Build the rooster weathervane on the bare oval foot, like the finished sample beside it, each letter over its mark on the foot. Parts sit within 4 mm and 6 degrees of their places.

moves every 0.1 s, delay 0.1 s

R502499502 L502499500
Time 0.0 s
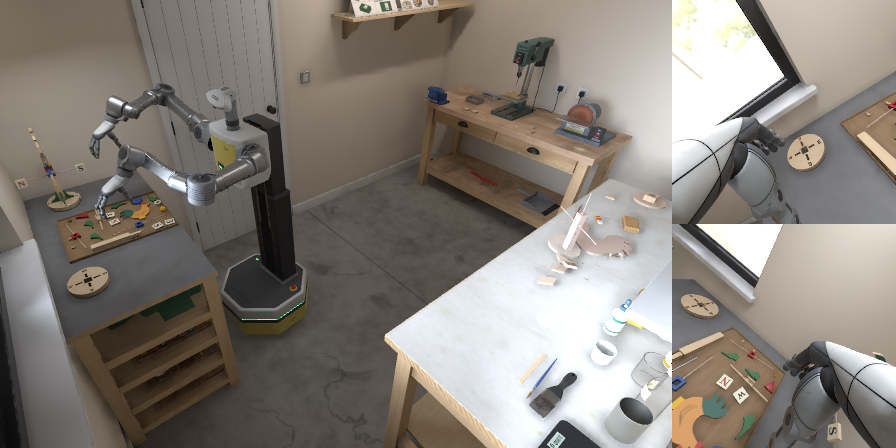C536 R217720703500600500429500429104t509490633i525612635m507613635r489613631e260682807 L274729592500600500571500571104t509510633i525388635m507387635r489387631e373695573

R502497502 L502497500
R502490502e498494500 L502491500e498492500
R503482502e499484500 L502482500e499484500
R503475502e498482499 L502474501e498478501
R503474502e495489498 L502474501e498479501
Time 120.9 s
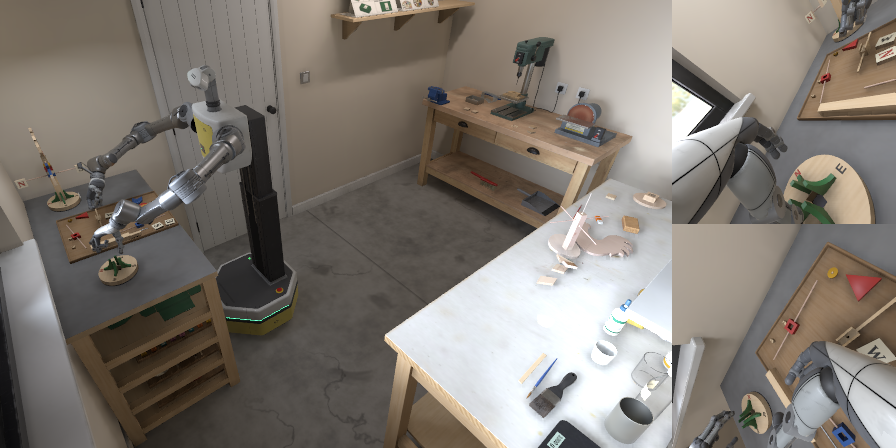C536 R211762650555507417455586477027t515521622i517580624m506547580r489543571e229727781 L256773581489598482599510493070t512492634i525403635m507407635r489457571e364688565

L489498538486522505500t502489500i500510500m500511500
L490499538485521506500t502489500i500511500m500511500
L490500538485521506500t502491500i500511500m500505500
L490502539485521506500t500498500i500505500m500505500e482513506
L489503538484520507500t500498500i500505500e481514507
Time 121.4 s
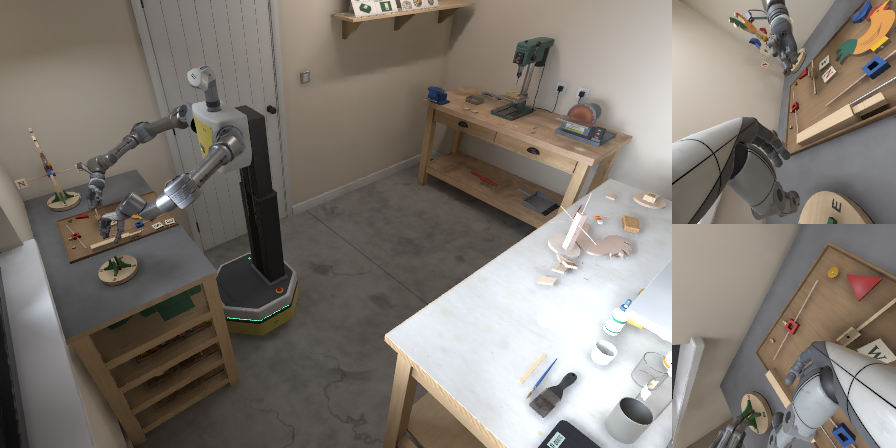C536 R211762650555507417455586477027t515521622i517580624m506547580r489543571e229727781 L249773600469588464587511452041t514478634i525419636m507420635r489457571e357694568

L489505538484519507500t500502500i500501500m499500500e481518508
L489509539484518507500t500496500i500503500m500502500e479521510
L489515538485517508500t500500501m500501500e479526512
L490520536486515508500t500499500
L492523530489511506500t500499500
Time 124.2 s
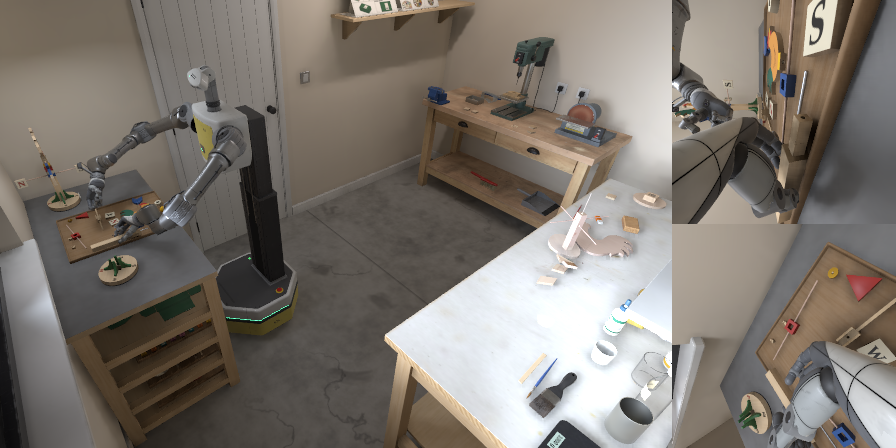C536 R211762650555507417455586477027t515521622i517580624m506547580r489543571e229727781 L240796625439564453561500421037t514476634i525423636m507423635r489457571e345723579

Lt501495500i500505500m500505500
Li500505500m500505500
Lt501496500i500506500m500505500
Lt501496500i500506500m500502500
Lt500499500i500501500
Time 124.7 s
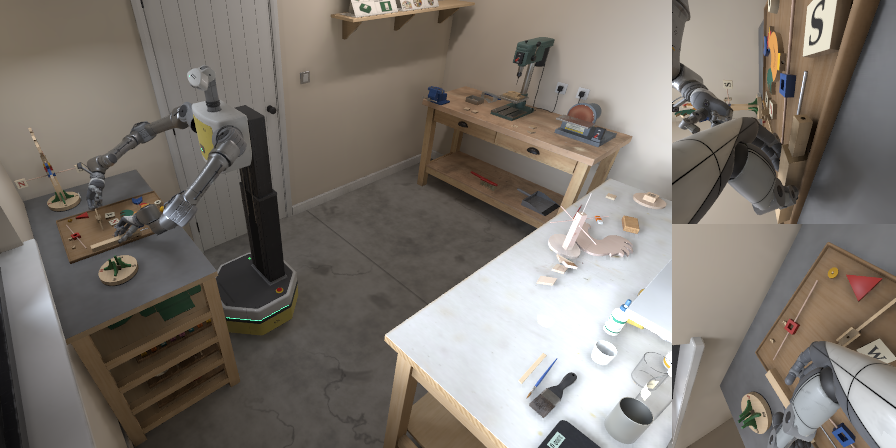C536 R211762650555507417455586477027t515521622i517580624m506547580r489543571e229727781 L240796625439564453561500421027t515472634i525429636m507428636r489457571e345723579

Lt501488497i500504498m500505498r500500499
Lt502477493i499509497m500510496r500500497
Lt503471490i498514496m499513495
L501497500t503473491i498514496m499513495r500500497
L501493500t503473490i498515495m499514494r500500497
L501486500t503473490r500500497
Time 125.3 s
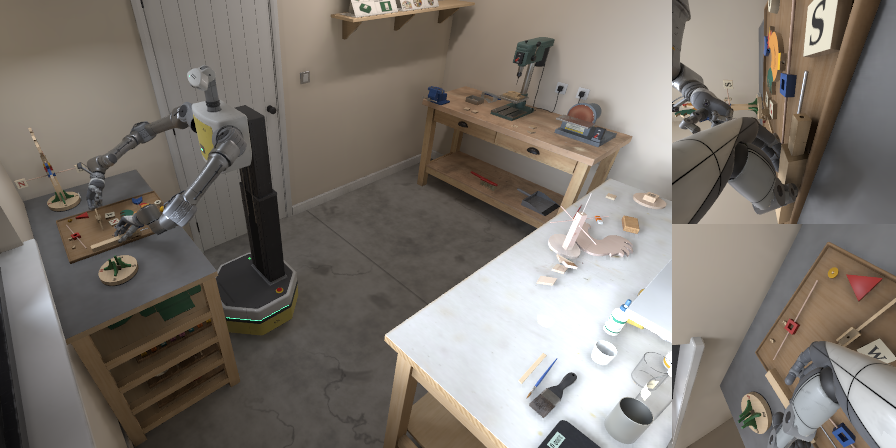C536 R211762650555507417455586477027t515521622i517580624m506547580r489543571e229727781 L240795625439564453561500421024t515470634i525429635m507429635r489456567e345722579

L501481500t503473490r500500497
L502476500t502473491r500499497
L502475500t502473491r500499497
L501483500t502473491
Lt502473491r500499498
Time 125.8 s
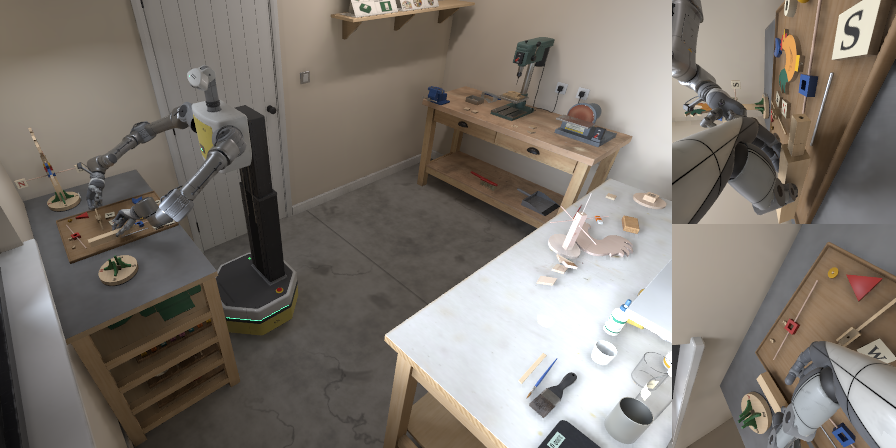C536 R211762650555507417455586477027t515521622i517580624m506547580r489543571e229727781 L240785625439564453561500421024t515470634i526430635m507429635r489455562e344714576

Lt502472491
Lt502472491r500499499
L502496500501499500500t502472491r500499499
L502485498505495499500t502472490e496486498
L502473496509490497500t502472490e496475495
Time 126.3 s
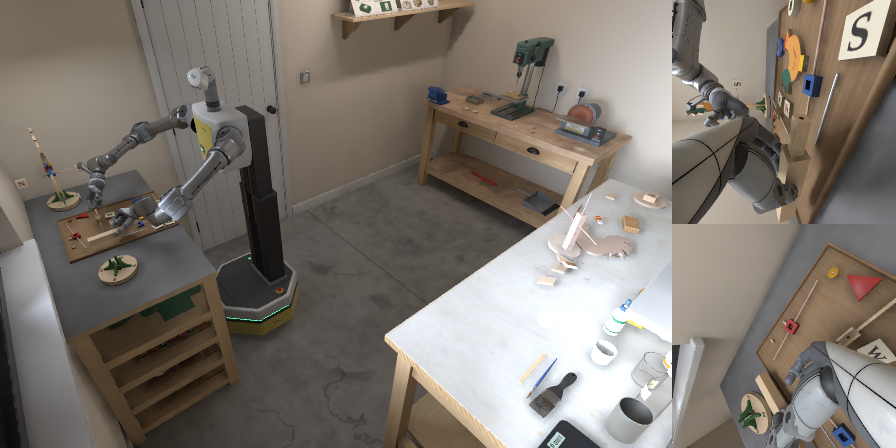C536 R211762650555507417455586477027t515521622i517580624m506547580r489543571e229727781 L240781624442567453565503424024t515470634i526430635m507429635r489454560e344712576

L502464494512484496500t502472490
L502461494515481495500t502472490
L501461494517479496500t502472490
L501463494518477497500t502472490e496478499
L502466494517476497500t502472490
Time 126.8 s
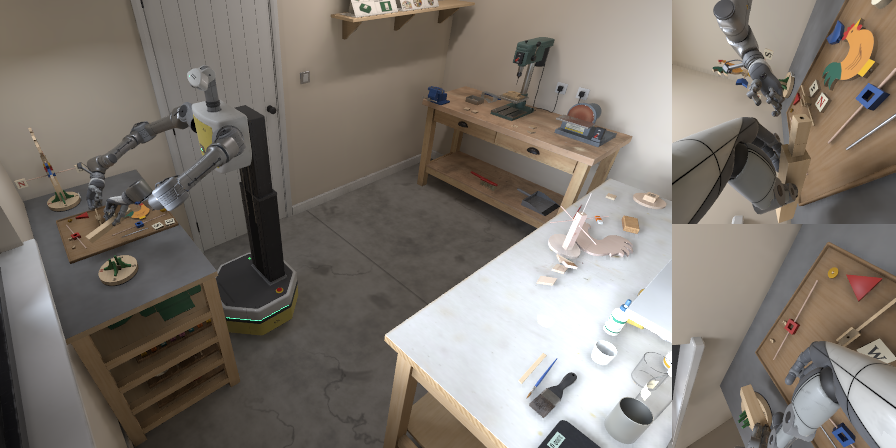C536 R211762650555507417455586477027t515521622i517580624m506547580r489543571e229727781 L241765622462582458586514450024t515470634i526430635m507429635r489454560e343698573

L502468494517476498500t502472490
L503470493517475499500t502472490
L504471491517475500500t502472490
L504473489516475501500t502472490e503492498
L505475487515475502500t502472490e503492498
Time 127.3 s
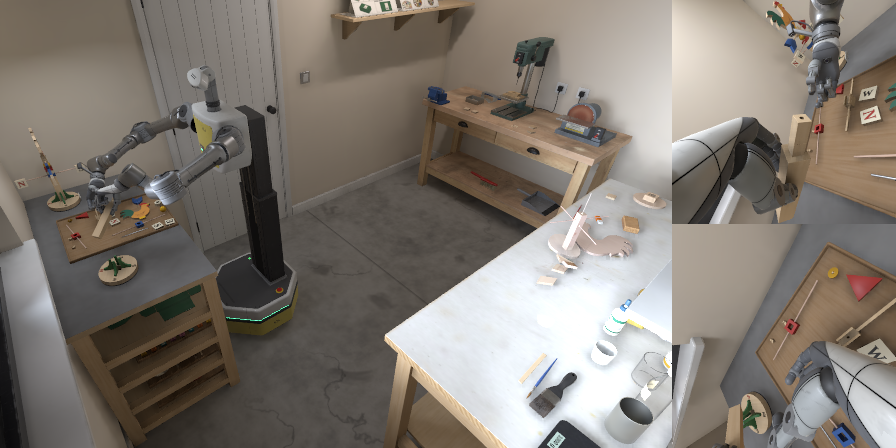C536 R211762650555507417455586477027t515521622i517580624m506547580r489543571e229727781 L243750618480594473598521498024t515470634i526430635m507429635r489454560e344692572

Re499499499 L507476484515474503500t502472490
L508479483514474504500t502472490
L509481481514474505500t502472490
L510485479514474506500t502472490
L512489477513474506500t502472490m499513495
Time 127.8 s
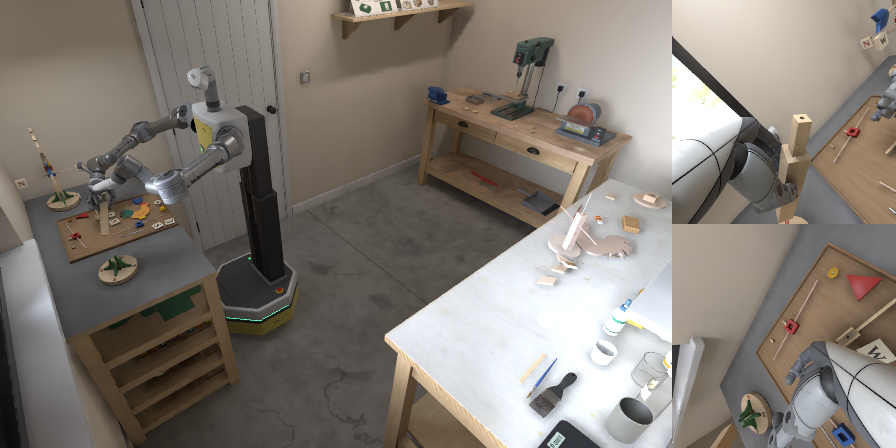C536 R211762650555507417455586477027t515521622i517580624m506547580r489543571e229727781 L247740609481598491585521549024t515470634i526430635m507429635r489454560e348692570

L512492477512474507500t502472490
L513495476511474508500t502472490e510509497
L513497475511474509500t502472490e511509497
L514499475511473509500t502472490
L515500474510473510500t502472490
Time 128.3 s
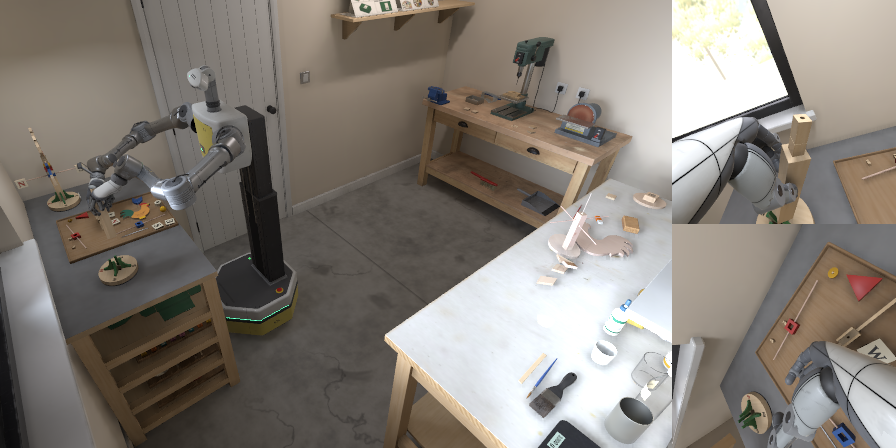C536 R211762650555507417455586477027t515521622i517580624m506547580r489543571e229727781 L252738597468595501548516586024t515470634i525430635m506429635r489454560e355697568

L515501474508474511500t502472490
L515501473508475512500t502472490
L516502472507475512500t502472490e512515499
L517506471506475512500t502472490e511515500
L516513473505476513500t502472490m500513495e510520502
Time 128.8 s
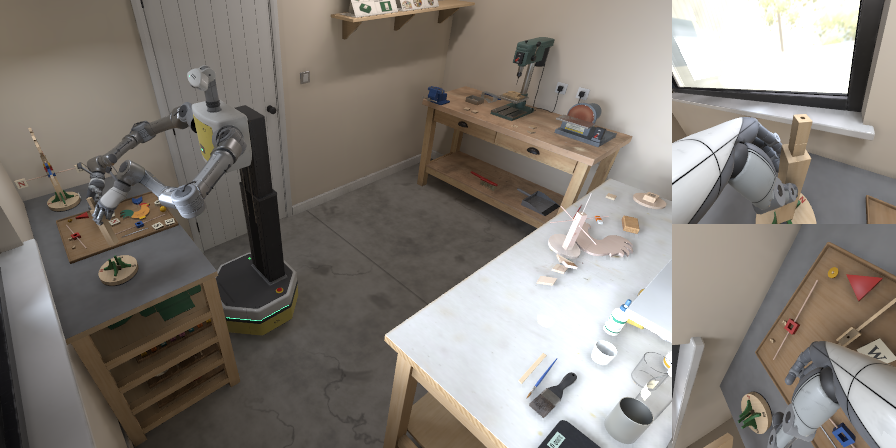C536 R211762650555507417455586477027t515521622i517580624m506547580r489543571e229727781 L260740580447585493497506600024t515470634i525430635m506429635r489454560e362706568

L514520476505478512500t501472490
L509525485503484509500t501472490
L505525494502490506500t501472490
L502516500500495503500t501472490
Lt501472490
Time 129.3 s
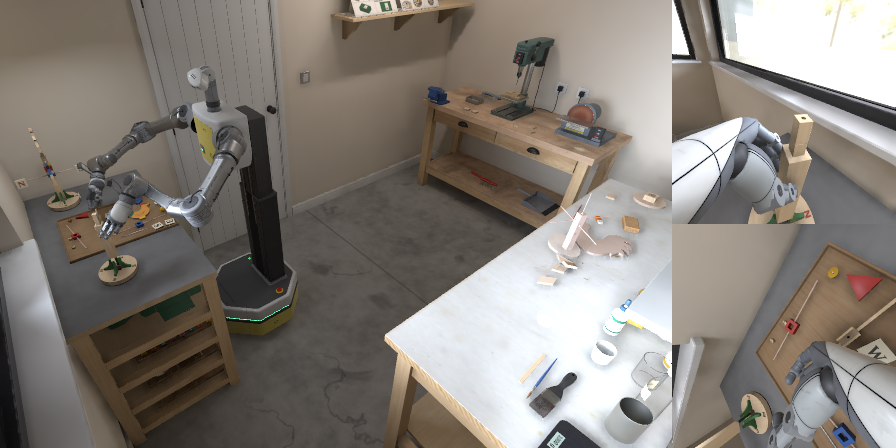C536 R211762650555507417455586477027t515521622i517580624m506547580r489543571e229727781 L262750574439578485476500597024t515470634i526430635m507429635r489454560e366717570

Lt501472490
Lt501472490
Lt501472490
L501502500500500501500t501472490
L502504499500500502500t501472490
Lt501472490
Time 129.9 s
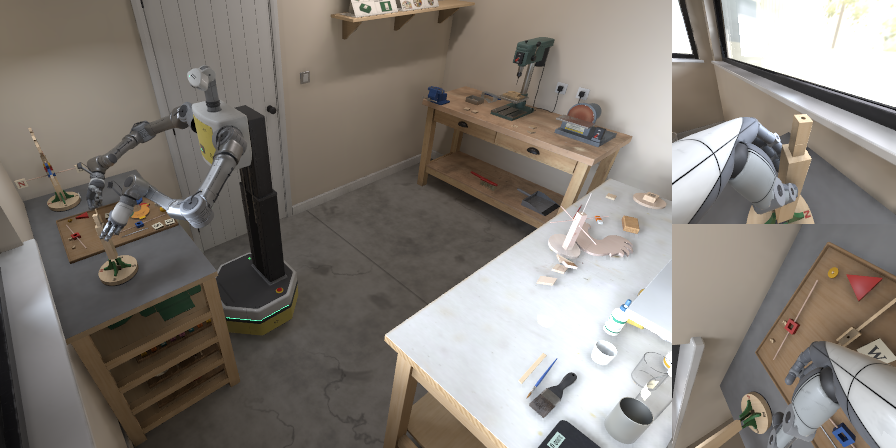C536 R211762650555507417455586477027t515521622i517580624m506547580r489543571e229727781 L263751574438577485475500597024t515470634i526430635m507429635r489454560e366718570

L502500500500500501500t501472490
L501500501t501472490
L501501501t501472490
L501502500t501472490
L501502500t501472490
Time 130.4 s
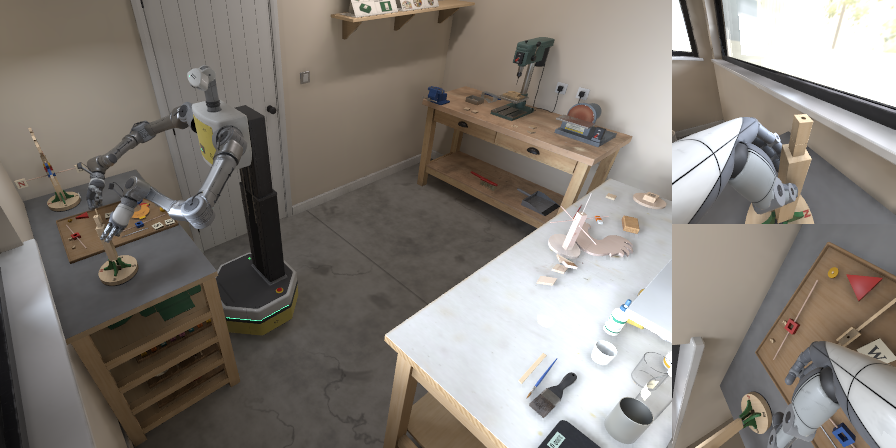C536 R211762650555507417455586477027t515521622i517580624m506547580r489543571e229727781 L262752574438577485475500597024t515470634i526430635m507429635r489454560e366719570

L501502500t501472490
L502502501t501472490
L502501501t501472490e500498499
Lt501472490
Lt501472490
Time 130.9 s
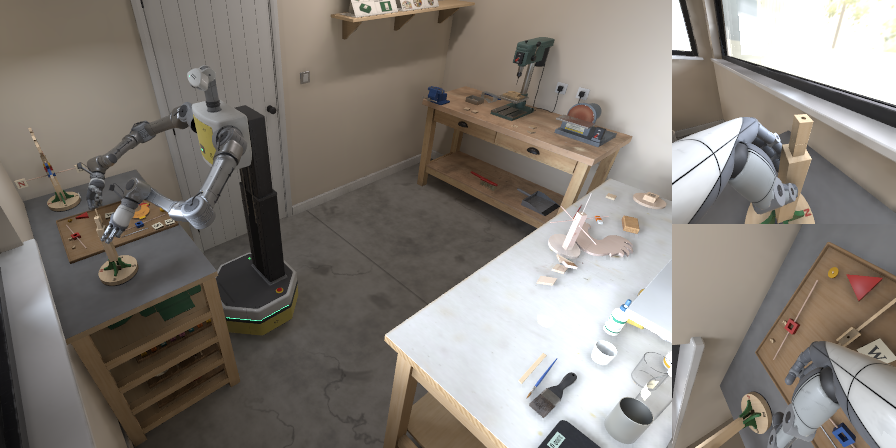C536 R211762650555507417455586477027t515521622i517580624m506547580r489543571e229727781 L263753574438577485475500597024t515470634i526430635m507429635r489454560e367719570

Lt501472490
L501500500t501472490
L501508500t501472490
L501516501t501472490
L501520501t501472490
L502520500t501472490
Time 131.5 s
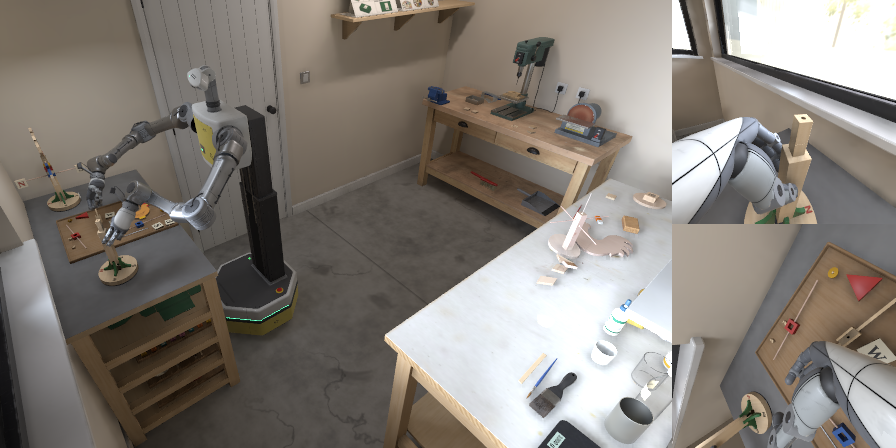C536 R211762650555507417455586477027t515521622i517580624m506547580r489543571e229727781 L262759574438577485475500597024t515470634i526430635m507429635r489454560e367722571

L502517500501500501500t501472490e503518507
L502514500t501472490e502519508
L501508500t501472490e501512505
L501504501t501472490e499506503
L501502501t501472490e499506503
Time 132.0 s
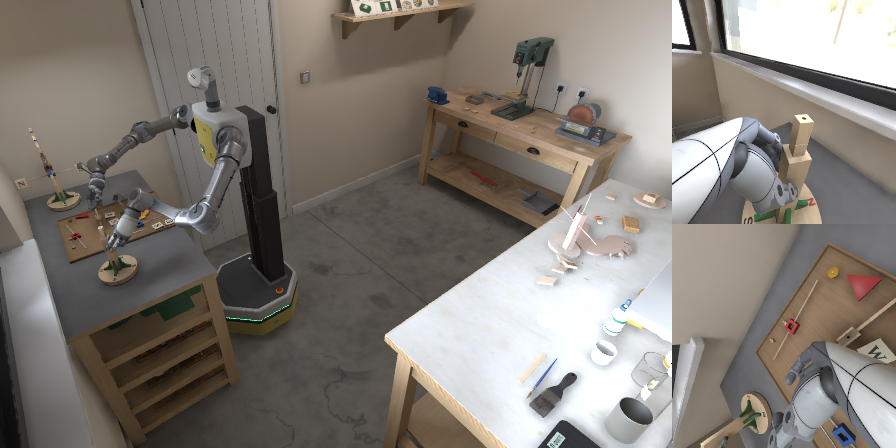C536 R211762650555507417455586477027t515521622i517580624m506547580r489543571e229727781 L262766574438577485475499597024t515470634i526430635m507429635r489454560e368729574

L502502500t501472490i498514496e500508504
L502502500t501472490e500510505
L501502501t501472490e500510505
L501501501t501472490e499507504
Lt501472490
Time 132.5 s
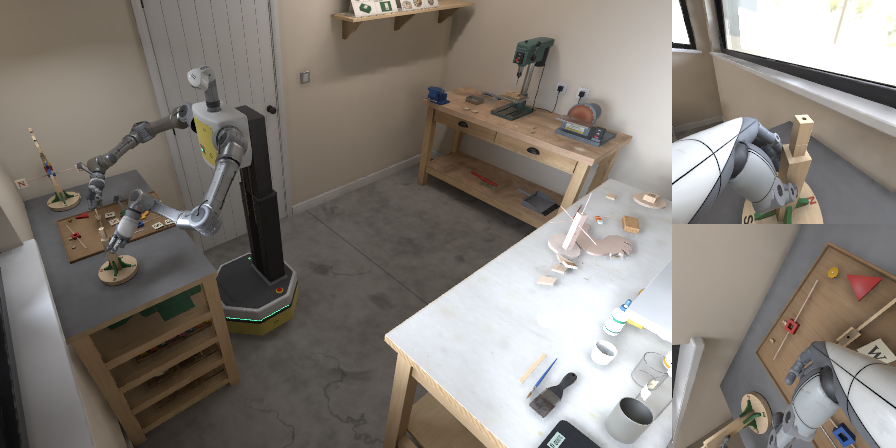C536 R211762650555507417455586477027t515521622i517580624m506547580r489543571e229727781 L263767574438577485475499597024t515470634i526430635m507429635r489454560e369733576

Lt501472490
Lt501472490
Lt501472490
L501502500t501472490
L501506500t501472490
L501507500t501472490
L502506500501500501500t501472490
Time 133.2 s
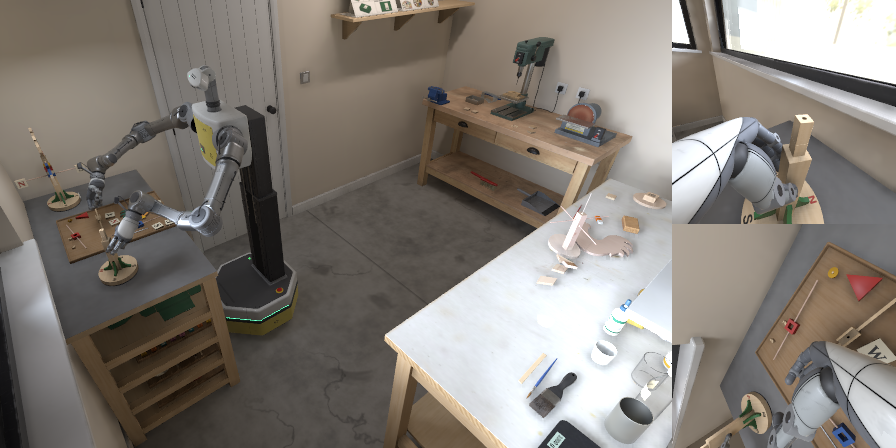C536 R211762650555507417455586477027t515521622i517580624m506547580r489543571e229727781 L262770574437577485475499597024t515470634i526429635m507429635r489454560e370734576

L502505501t501472490
L502503501t501472490
Lt501472490
Lt501472490
Lt501472490
Lt501472490
L501500500t500479493i499511497m500510497
Lt500493498i499504499m500503499
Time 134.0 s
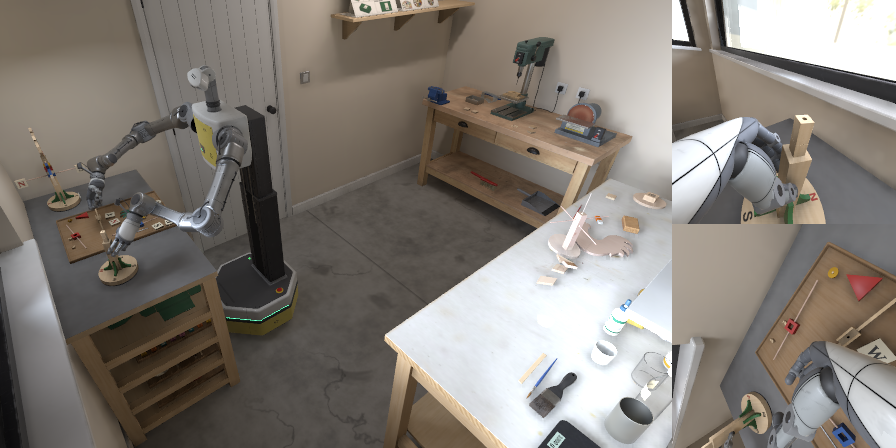C536 R211762650555507417455586477027t515521622i517580624m506547580r489543571e229727781 L263771574437576486475498597024t515470634i526430635m507429635r489454560e370735577

Lt500501500i500499500m499500500
Lm499499500
Li500499500m500499500
Lt500500499i500499500
Lt500502500i500497500m500497500
Lt499506500i500494500m500493500r500501503
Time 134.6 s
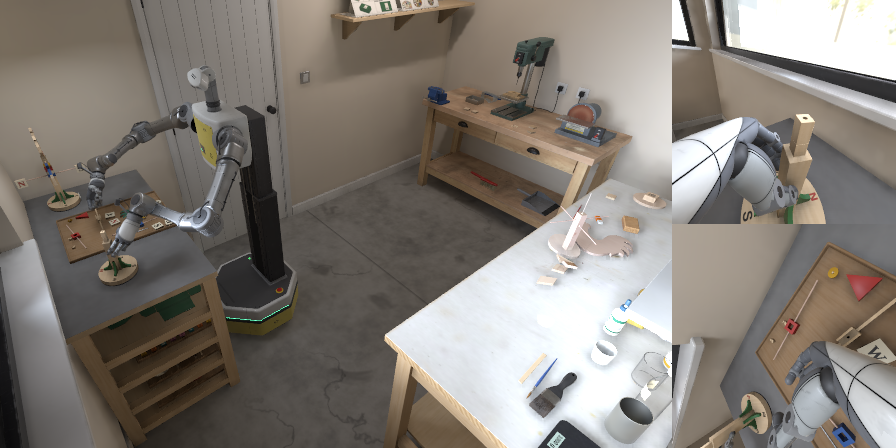C536 R211762650555507417455586477027t515521622i517580624m506547580r489543571e229727781 L263771574437576486475498597031t515473634i526426636m507425635r489454560e370736577

Lr500502506
Lt500503500i500497500m500498500r500503507
L502498501r500501506
L510498503t499503500i500496500m500497500r500500505e507506502
L520498506t500500501i500499500m500499500e516512504
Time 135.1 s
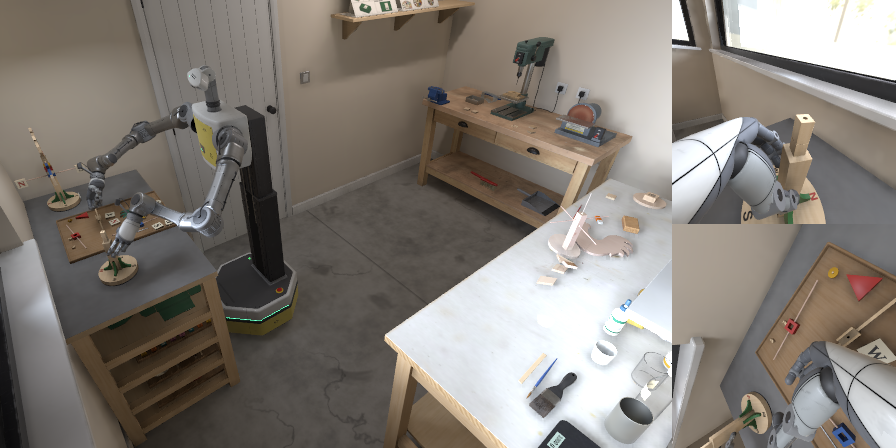C536 R211762650555507417455586477027t515521622i517580624m506547580r489543571e229727781 L265771575437576486475498597042t514479634i526420636m507420636r489456570e371736577

L526498511500503498500t500499500i500501500r500500502e521509502
L524498516500508496500m500502500e520500497
L514500523500516493500e513492494
L503504530500522490500e505488493
L495504531500526489500e498484492
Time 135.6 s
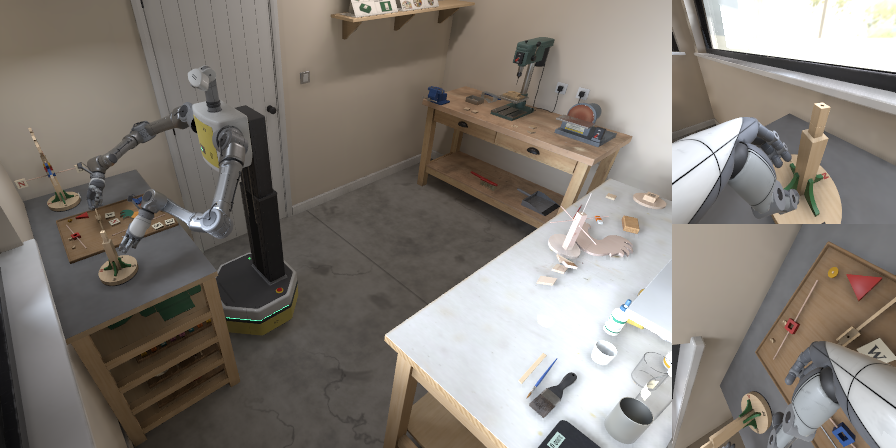C536 R211762650555507417455586477027t515521622i517580624m506547580r489543571e229727781 L273772585443582498496499600039t514477634i526422636m507421636r489456571e380736576

L493504529499527489500e496482491
L492503527498528489500e494481491
L492503526498529490500e492480492
L492503525498529491500e491480492
L491503524498529491500e490480492
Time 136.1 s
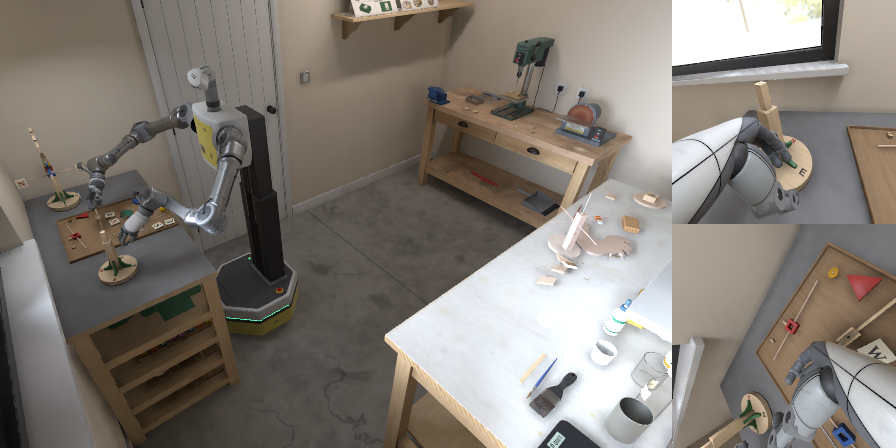C536 R211762650555507417455586477027t515521622i517580624m506547580r489543571e229727781 L269775600465592518544499590039t514477634i526422636m507421636r489456571e377726571

L491503523497530492500e487480494
L491503523497530493500e485480495
L491503524496530494500
L491502524496530495500
L490502524496530496500
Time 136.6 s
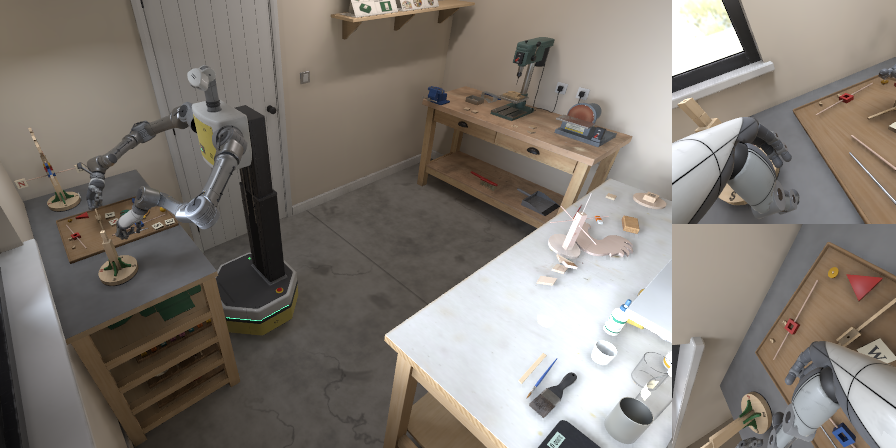C536 R211762650555507417455586477027t515521622i517580624m506547580r489543571e229727781 L265777614491597524587496549039t514477634i526422636m507421636r489456571e369717569

L490503524496530496500
L490503525496530497500e473480501
L491503526496530498500e472479502
L491504526495530500500e469481505
L491504528495530500500e468483507
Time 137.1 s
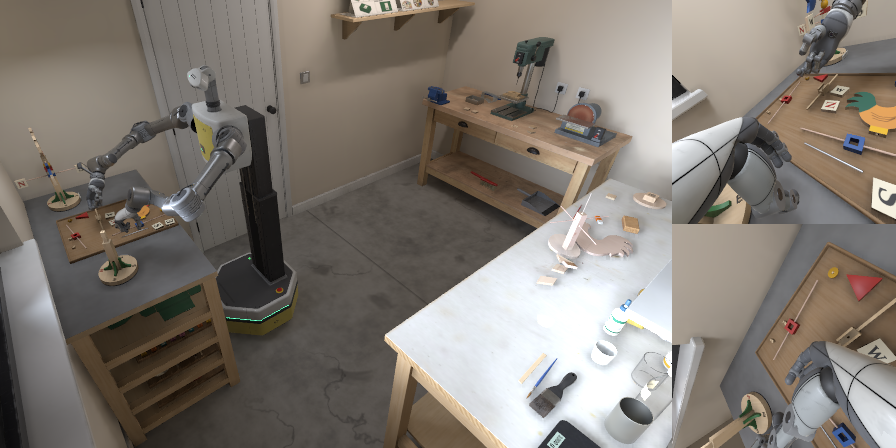C536 R211762650555507417455586477027t515521622i517580624m506547580r489543571e229727781 L260780627507599515600494497039t514477634i526422636m507421636r489456571e355708570

L491504529496529501500e467483509
L491504530496529502500
L490505532496529504500
L490505535497528504500
L490506537497526505500
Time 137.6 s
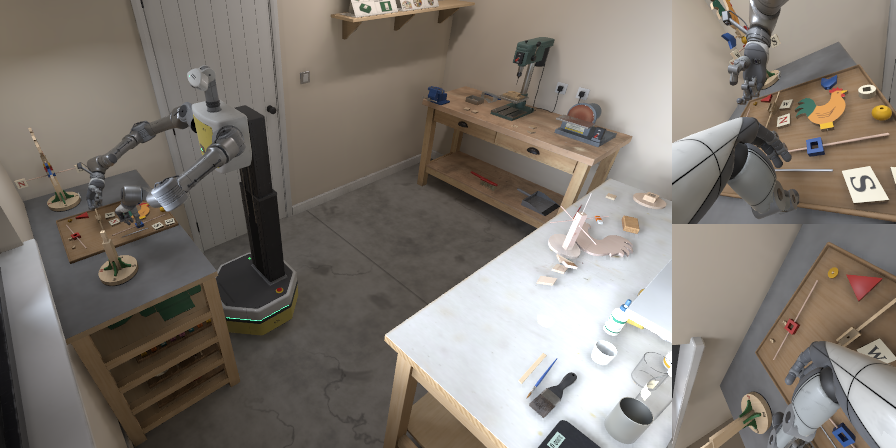C536 R211762650555507417455586477027t515521622i517580624m506547580r489543571e229727781 L255783642508600505588496452039t514477634i526422636m507421636r489456571e338700576

L489506538497525506500
L490506537498520505500
L492505531498514504500
L497503519499508503500
L500500506
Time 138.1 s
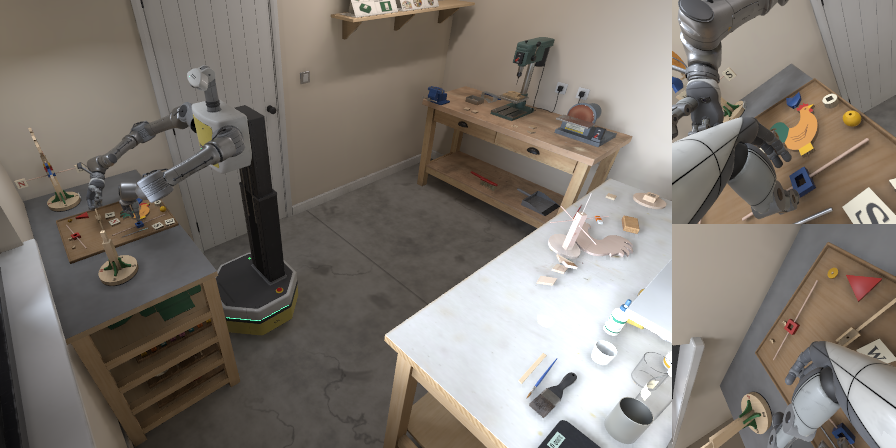C536 R210762650555507417455586477027t515521622i517580624m506547580r489543571e229727781 L249786659500600499568499427039t514477634i526422636m507421636r489456571e324698585

hold
hold
L502509500
L501518499
L501520499
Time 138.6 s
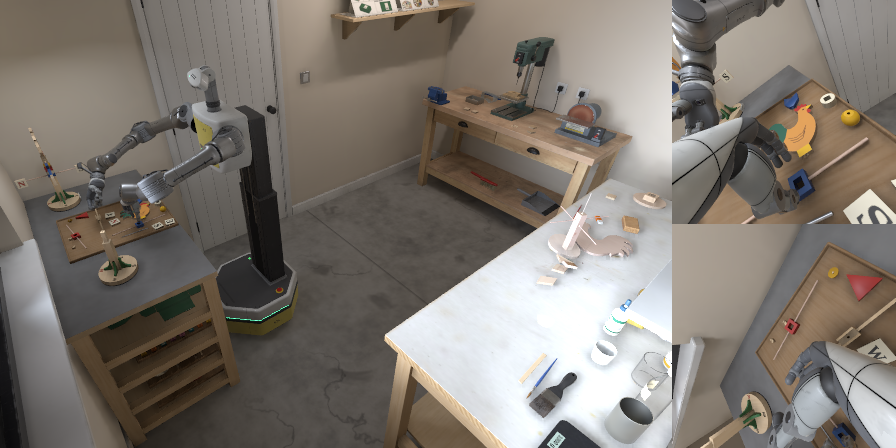C536 R211762650555507417455586477027t515521622i517580624m506547580r489543571e229727781 L249790658500600500568500427039t514477634i526422636m507421636r489456571e324702586

L502516499
L503512500
L502509500
L501506500
L501504500
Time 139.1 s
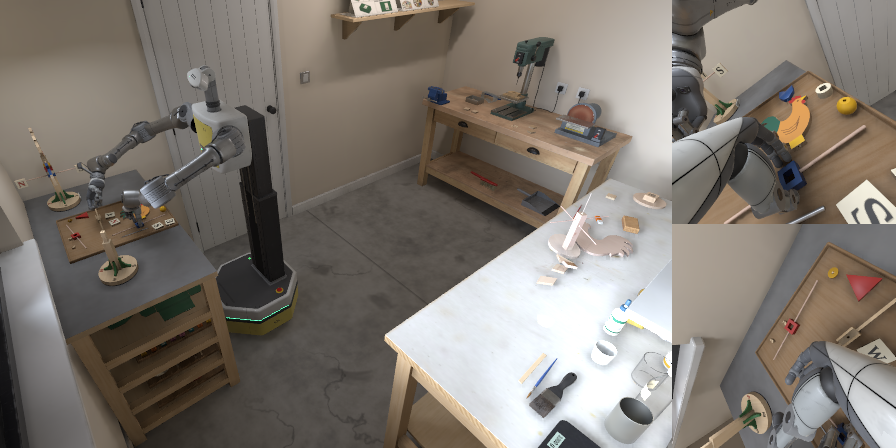C536 R211762650555507417455586477027t515521622i517580624m506547580r489543571e229727781 L249797658500600500568500427039t514477634i526422636m507421636r489456571e325707587

L502502500
hold
hold
hold
Lt500498500i500504500m500504500
Lt501496500i500506500m500505500
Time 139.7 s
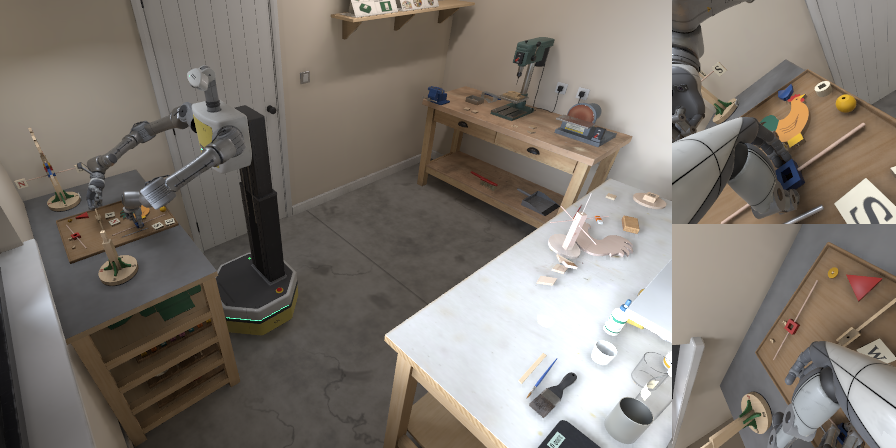C536 R211762650555507417455586477027t515521622i517580624m506547580r489543571e229727781 L249797658500600500568500427038t514477634i526423636m507422636r489456571e325708587

Li500506500m500506500
Lt501496500i500506500m500506500
Lt500499500i500502500m500501500
Lt501493499i499504499m500502499r500500499
Lt501485497i499506498m500505498r500500497
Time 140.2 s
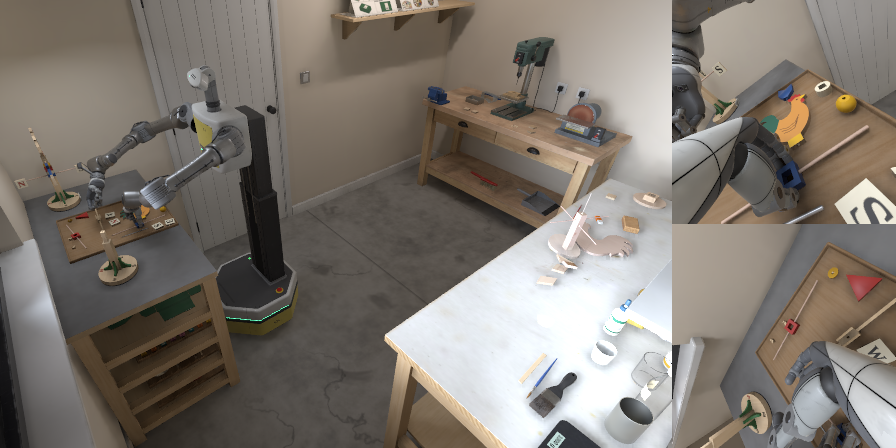C536 R211762650555507417455586477027t515521622i517580624m506547580r489543571e229727781 L249797658500600500568500427031t514475634i526428636m507427636r489456571e325708587

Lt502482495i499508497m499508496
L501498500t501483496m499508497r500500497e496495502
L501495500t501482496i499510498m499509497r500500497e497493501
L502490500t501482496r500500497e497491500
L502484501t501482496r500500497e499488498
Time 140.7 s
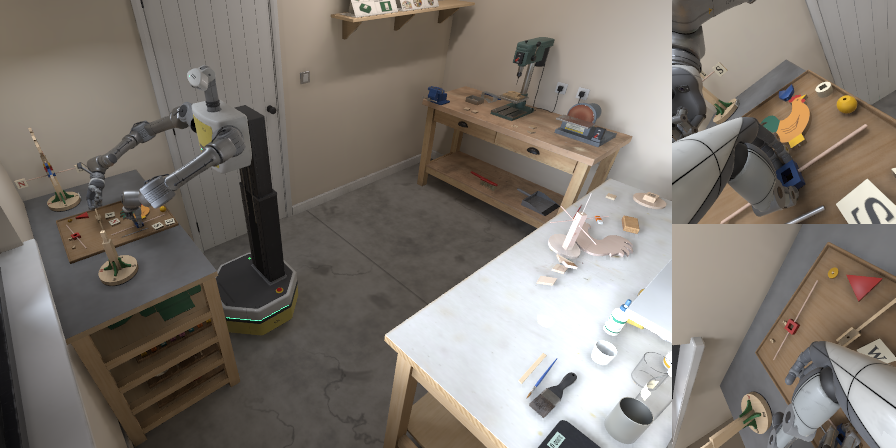C536 R211762650555507417455586477027t515521622i517580624m506547580r489543571e229727781 L249795658500600500568500427029t515473634i526428636m506428635r489456565e325706587

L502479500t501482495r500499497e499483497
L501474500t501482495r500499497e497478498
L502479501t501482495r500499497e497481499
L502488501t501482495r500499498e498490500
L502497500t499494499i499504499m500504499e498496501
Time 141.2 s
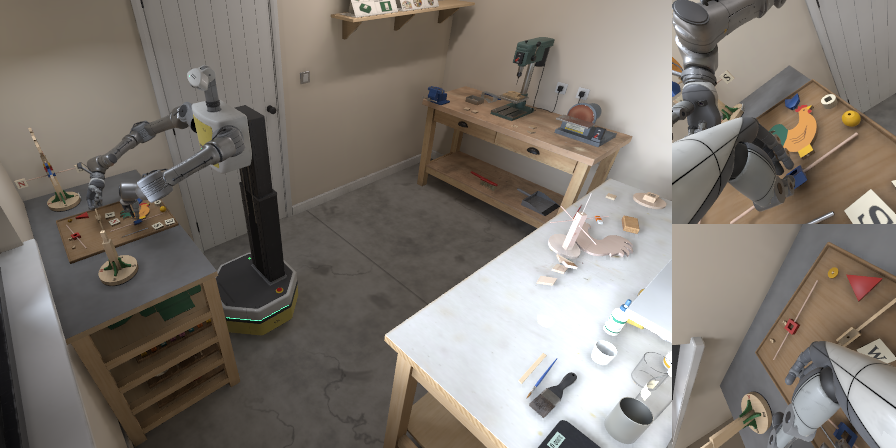C536 R211762650555507417455586477027t515521622i517580624m506547580r489543571e229727781 L249786658500600500568500427004t518457630i525437634m506436633r489455561e325698585

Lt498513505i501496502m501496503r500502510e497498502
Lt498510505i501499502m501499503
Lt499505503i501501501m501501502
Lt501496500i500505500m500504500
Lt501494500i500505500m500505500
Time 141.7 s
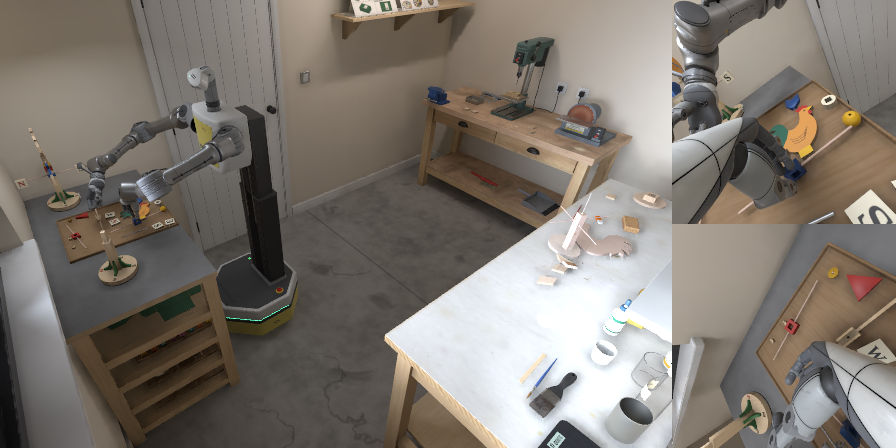C536 R211762650555507417455586477027t515521622i517580624m506547580r489543571e229727781 L249786658500600500568500427009t516464634i526439635m507437635r489457571e324698585

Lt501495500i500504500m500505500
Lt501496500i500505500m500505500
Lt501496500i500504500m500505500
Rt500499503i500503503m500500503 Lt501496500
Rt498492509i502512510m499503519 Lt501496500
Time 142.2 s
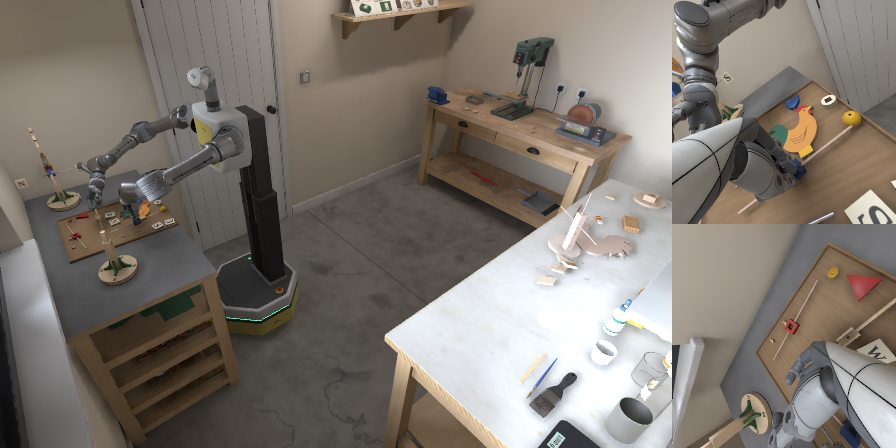C536 R211762650555507417455586477029t515520624i516583626m506547583r489543571e229727781 L249786658500600500568500427000t517456634i526444636m507445635r489457571e324698585

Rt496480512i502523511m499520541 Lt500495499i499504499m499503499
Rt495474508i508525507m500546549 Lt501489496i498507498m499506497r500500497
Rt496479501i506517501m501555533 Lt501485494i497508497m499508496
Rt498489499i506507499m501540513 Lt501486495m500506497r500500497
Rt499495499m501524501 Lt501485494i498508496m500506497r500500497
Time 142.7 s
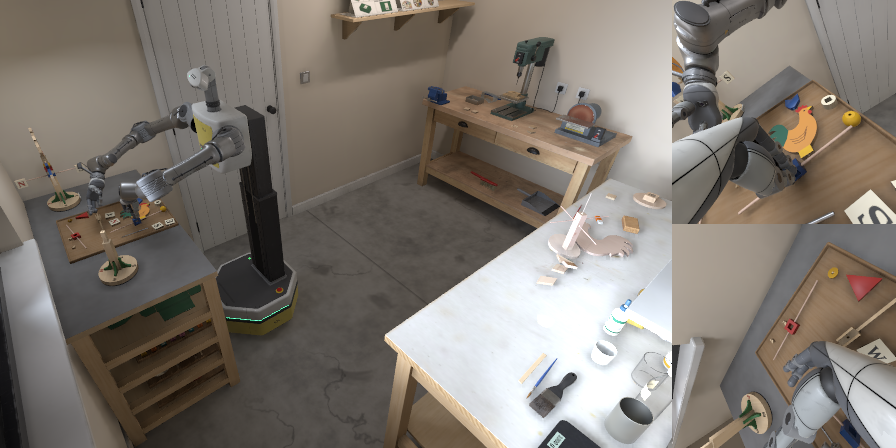C536 R211762650555507417455586477100t509491633i525611635m506605637r489543571e229727781 L249786658500600500568500427000t518454634i525445636m507448634r489457568e324698585

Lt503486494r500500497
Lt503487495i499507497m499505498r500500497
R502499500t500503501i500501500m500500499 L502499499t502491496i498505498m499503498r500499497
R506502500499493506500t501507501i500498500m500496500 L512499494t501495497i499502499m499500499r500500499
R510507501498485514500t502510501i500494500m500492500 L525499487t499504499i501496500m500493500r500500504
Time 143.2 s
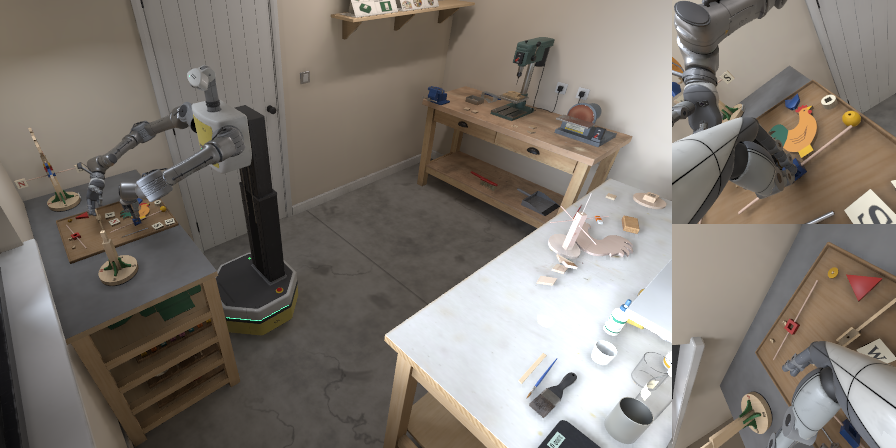C536 R212763650560509421452583473098t509495634i526608636m507610636r489543571e229727781 L252786656500600500568500427000t518454633i526444636m506447634r489456564e326698584

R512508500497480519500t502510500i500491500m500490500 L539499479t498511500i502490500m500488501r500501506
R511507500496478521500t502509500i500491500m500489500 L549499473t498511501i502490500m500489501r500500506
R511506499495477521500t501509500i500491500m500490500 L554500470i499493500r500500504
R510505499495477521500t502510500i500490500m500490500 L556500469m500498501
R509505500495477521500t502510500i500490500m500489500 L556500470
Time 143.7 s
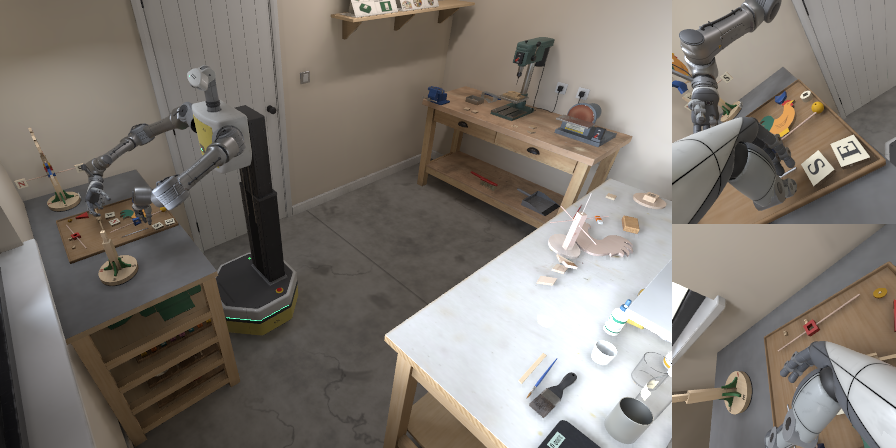C536 R217768651578528445441562448069t512509634i525594636m507595636r489543571e228729776 L275786643499600500568500427014t516465634i526434635m506435635r489457571e350698570

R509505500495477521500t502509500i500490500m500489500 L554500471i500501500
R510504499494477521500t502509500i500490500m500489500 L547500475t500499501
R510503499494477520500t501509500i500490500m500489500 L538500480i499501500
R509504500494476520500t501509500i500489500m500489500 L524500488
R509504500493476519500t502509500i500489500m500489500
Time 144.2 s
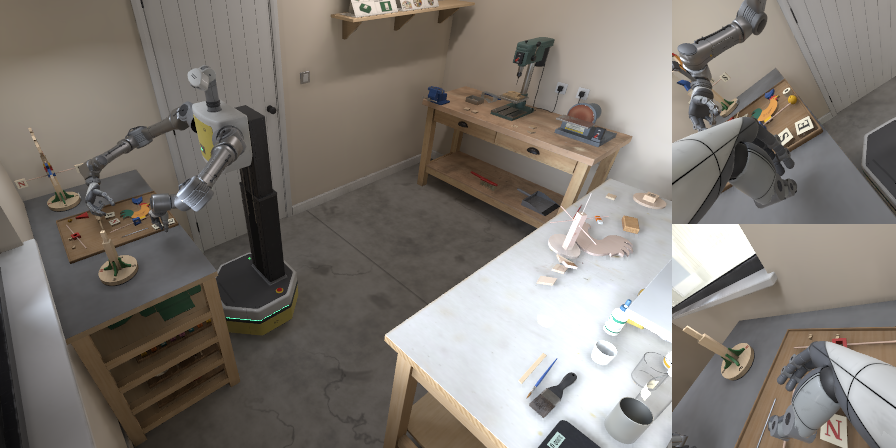C536 R222772652579557478454532417035t514525634i526576636m507575636r489543571e227730769 L296786631500600500568500427013t516464635i525435635m506435636r489457571e372693564

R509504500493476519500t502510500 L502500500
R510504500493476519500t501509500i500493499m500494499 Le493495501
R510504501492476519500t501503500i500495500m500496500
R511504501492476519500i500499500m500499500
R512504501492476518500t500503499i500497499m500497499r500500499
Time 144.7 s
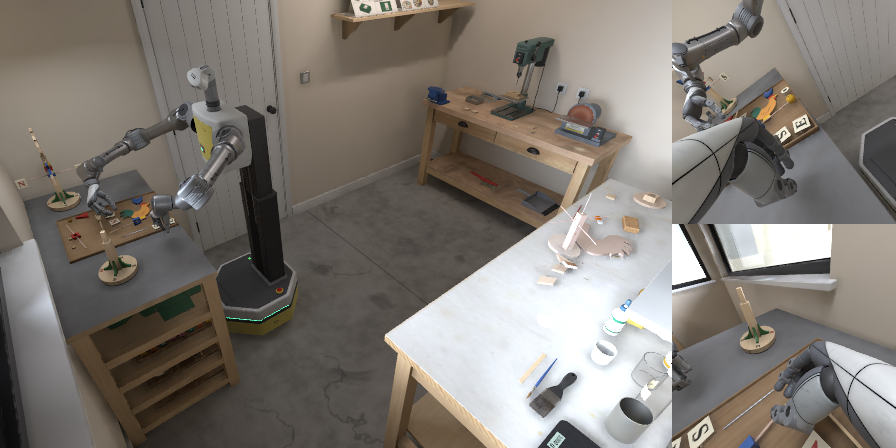C536 R226775653560580499488508401019t516533634i526568636m507567635r489543571e226730763 L296786631500600500568500427013t516464635i525435635m506435636r489457571e372692564

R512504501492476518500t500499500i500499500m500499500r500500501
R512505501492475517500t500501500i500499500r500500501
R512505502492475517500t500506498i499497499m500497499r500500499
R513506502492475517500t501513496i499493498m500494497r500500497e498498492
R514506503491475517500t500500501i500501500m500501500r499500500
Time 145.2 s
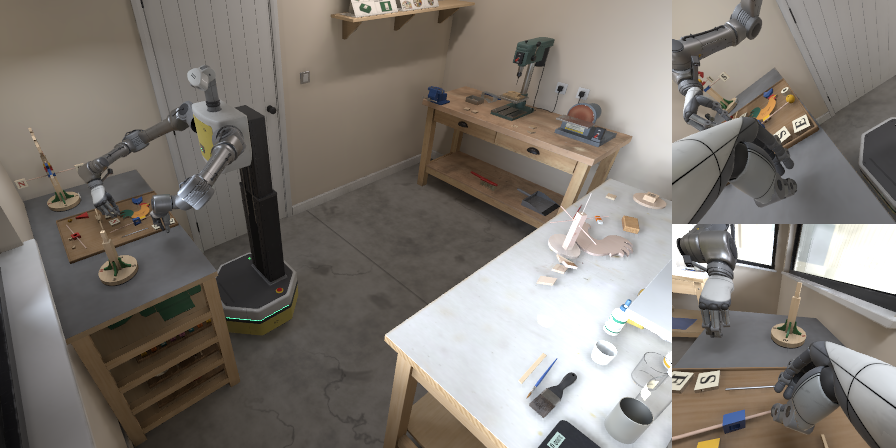C536 R231779654534594507528497404007t517540632i525563634m507563634r489543570e226730759 L296786631500600500568500427013t516464635i525435635m506435636r489457571e372692564

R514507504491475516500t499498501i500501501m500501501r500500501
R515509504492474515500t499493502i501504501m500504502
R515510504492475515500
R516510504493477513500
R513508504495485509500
